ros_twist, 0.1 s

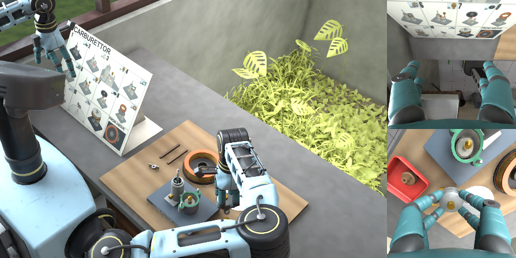R 470 -191 106, 1 -1 -100, 67 74 0, 26, tips 19 -22 130, 19 20 130, -19 21 130, -19 -22 130. L 371 432 274, 0 0 -100, 0 -100 0, 112, tips 19 66 131, 19 -66 131, -19 -66 131, -19 66 131. Base. Camera -143 -593 1054, 55 48 -69, 69 -73 4

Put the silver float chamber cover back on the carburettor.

right_twist: {linear: {x: -0.113, y: 0.177, z: 0.023}, angular: {x: 0.01, y: 0.00, z: -1.87}}
right_gripper: {position: 0.011}
right_thumb: {thumb_x: 0.000, thumb_y: 0.000, thumb_z: 0.000}
right_index: {index_x: 0.000, index_y: 0.000, index_z: 0.000}
right_middle: {middle_x: 0.000, middle_y: 0.000, middle_z: 0.000}
right_ring: {ring_x: 0.000, ring_y: 0.000, ring_z: 0.000}
left_twist: {linear: {x: 0.000, y: 0.000, z: 0.000}, angular: {x: 0.00, y: 0.00, z: 0.00}}
left_gripper: {position: 0.112}
left_thumb: {thumb_x: 0.000, thumb_y: 0.000, thumb_z: 0.000}
left_index: {index_x: 0.000, index_y: 0.000, index_z: 0.000}
left_middle: {middle_x: 0.000, middle_y: 0.000, middle_z: 0.000}
left_ring: {ring_x: 0.000, ring_y: 0.000, ring_z: 0.000}
cmd_vel: {linear: {x: 0.000, y: 0.000}, angular: {z: 0.00}}
